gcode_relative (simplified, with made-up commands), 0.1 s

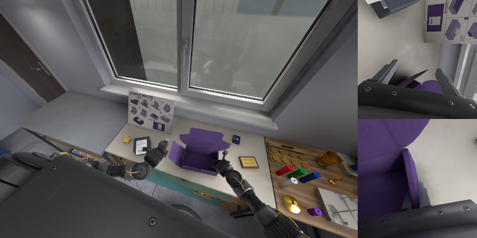R 531 -98 21, 49 7 -87, 15 -99 0, 9. L 458 262 140, 71 11 -70, 71 -18 69, 90. Base. Camera 119 29 863, 62 24 -74, 36 -93 0

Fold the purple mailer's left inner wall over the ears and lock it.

T1 G91 G1 X0.0 Y0.0 Z0.0 A0.0 B0.0 C0.0 S7.6
T2 G91 G1 X1.0 Y-1.4 Z-16.9 A-0.3 B0.1 C0.6 S90.2
